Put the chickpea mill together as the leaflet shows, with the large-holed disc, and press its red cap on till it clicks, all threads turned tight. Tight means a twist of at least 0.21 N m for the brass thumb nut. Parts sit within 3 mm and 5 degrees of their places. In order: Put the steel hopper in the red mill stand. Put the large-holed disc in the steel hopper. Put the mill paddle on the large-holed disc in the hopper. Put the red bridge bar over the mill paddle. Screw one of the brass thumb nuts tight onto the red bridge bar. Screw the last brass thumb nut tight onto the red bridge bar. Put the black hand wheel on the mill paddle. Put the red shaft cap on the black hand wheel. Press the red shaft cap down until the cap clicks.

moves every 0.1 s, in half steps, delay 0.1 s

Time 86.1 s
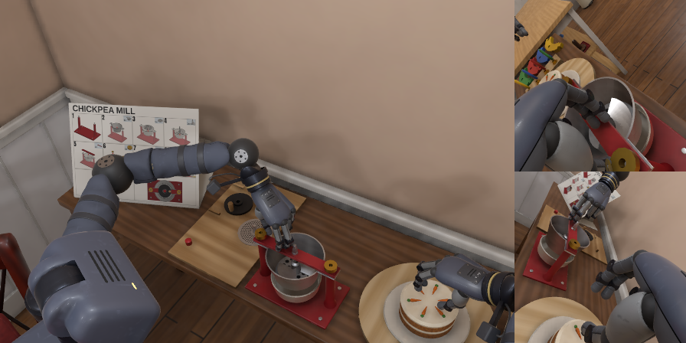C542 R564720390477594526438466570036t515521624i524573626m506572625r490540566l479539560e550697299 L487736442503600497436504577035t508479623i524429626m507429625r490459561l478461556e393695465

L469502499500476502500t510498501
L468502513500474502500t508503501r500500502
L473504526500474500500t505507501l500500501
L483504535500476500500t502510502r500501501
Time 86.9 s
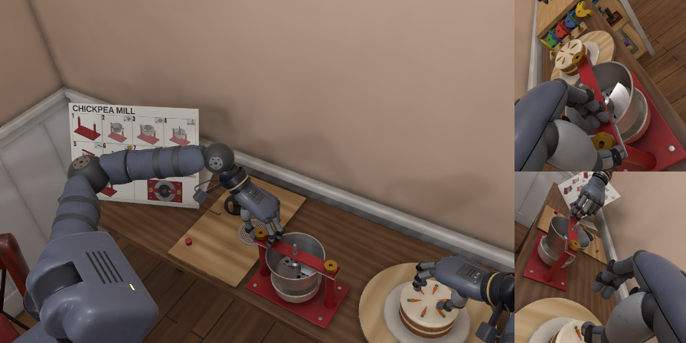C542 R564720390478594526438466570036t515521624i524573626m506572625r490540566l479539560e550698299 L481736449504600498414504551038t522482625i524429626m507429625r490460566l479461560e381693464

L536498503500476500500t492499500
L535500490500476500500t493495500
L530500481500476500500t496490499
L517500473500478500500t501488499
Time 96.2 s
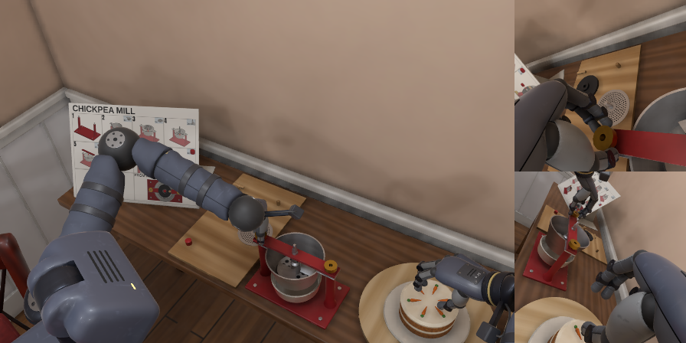C542 R564720390478594526438466570036t515521624i524573626m506572625r490540566l479539560e550698299 L479737450500600504492504400023t516475625i524438626m507436626r490460566l479461560e405669457

L497500495500554500500t503466487i497517493m499514493
L497500497500556500500t502468488i496518493r500500497l501499497e441508514
L495498497498556500500m499515493r500500497l501500497
L495498497498556500500r500500497l500500498
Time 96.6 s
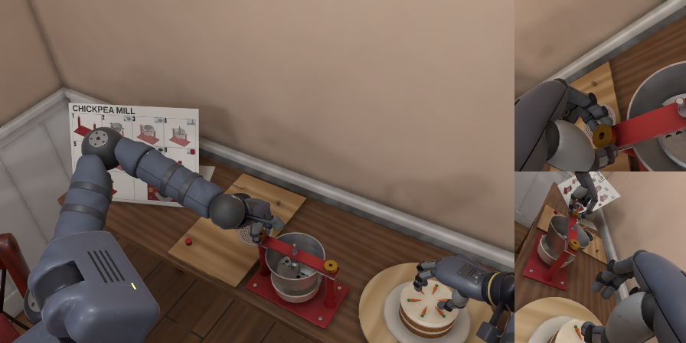C542 R564720390477594526438466570036t515521624i524573626m506572625r490540566l479539560e550698299 L479737449501600504454504411020t516472624i524438626m506436625r490460563l479460556e393672460

L496500499500552500500t501470488r500500497l500500498
L496498499500532498500
Li497519493r500499497l500499498
L496500499500502500500
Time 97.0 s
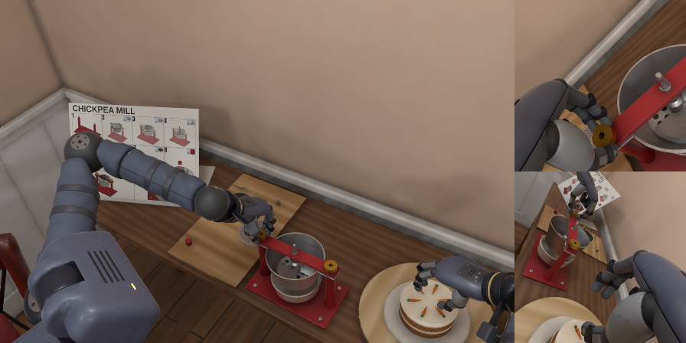C542 R564720390478594526438466570036t515521624i524573626m506572625r490540566l479539560e550698299 L479737449503600503430505429019t517471624i524437626m505436625r491460559l479460554e386675461

hold
Lr499499498l500499499
L496498501500504502500e494494499
L496500501498532501500e469504500
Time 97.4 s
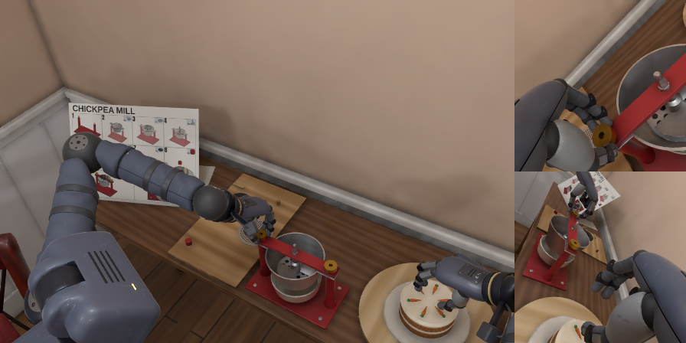C542 R564720390477594526438466570036t515521624i524573626m506572625r490540566l479539560e550698299 L479737449503600503429505430019t517471624i524437626m505436625r490459557l479459552e385674461

L496500501498562500500t499471489r500498499l500499499
L493500502500576500500
L493500502500578500500
L495500503500576500500
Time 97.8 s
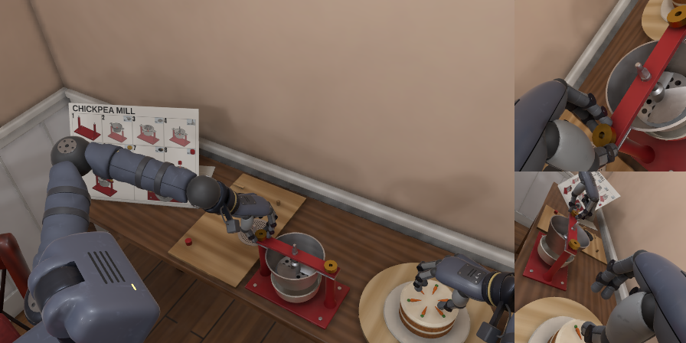C542 R564720390477594526438466570036t515521624i524573626m506572625r490540566l479539560e550698299 L478737449504600502406504467019t517471624i524437626m505436625r490457556l478458551e375679461

L495500505498572500500
L497498505498552500500e495514503
L497498503498524500500t496472489i497521492m501515493
L498498501500508500500
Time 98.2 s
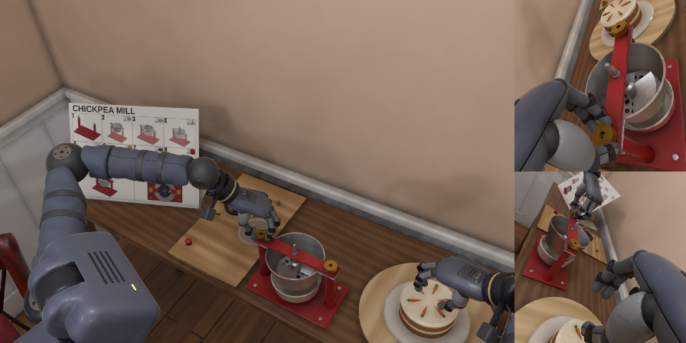C542 R564720390478594526438466570036t515521624i524573626m506572625r490540566l479539560e550698299 L478737449504600499401504510019t520471624i524436626m505437625r490457556l478458551e373682462

Lt492471489
hold
hold
L496500501500520502500t491471488m499513494e505522505
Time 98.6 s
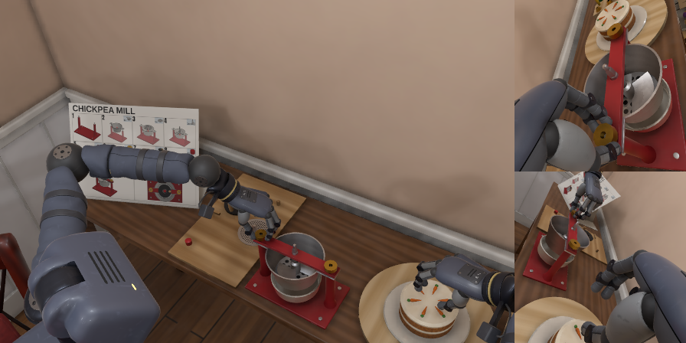C542 R564720390477594526438466570036t515521624i524573626m506572625r490540566l479539560e550698299 L478737449505600500401505511019t520471625i524436626m506437625r490457556l478458551e373682462

L495500503500552502500
L497500505500572500500
R498500501 L497500505500580500500t490471488
L497500503498564500500
